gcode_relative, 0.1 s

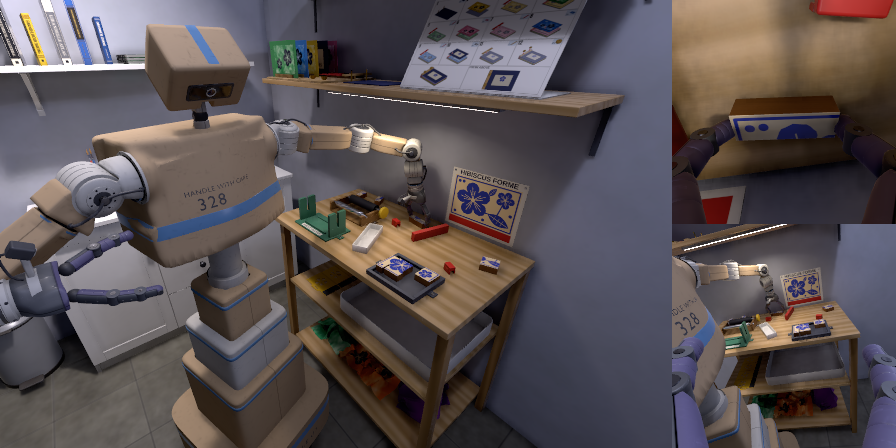R 263 -319 336, 20 98 -7, 95 -21 -24, 126, tips 0 -74 146, 0 74 147. L 366 690 27, 10 22 -97, -90 43 0, 76, tips 0 47 146, 0 -45 146. Base. Camera 787 -484 634, -52 72 -46, 81 58 -1

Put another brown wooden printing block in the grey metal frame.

T2 G91 G1 X0.3 Y0.1 Z10.7 A0.0 B0.0 C0.0 S61.7
